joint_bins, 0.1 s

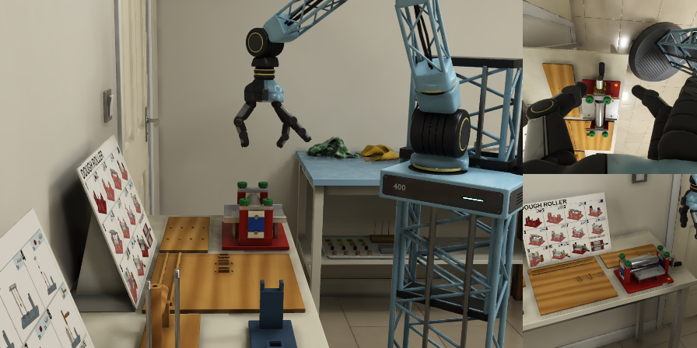R joints -5 27 -81 121 32 58 136, 296 -436 1094, 0 0 -100, -66 75 0, 79, tips 0 -52 176, 30 124 158, 0 50 178, -30 124 157. Torso joints 498. Base. Camera 1805 712 1404, -78 -59 -21, -61 79 2

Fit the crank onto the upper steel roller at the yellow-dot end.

done
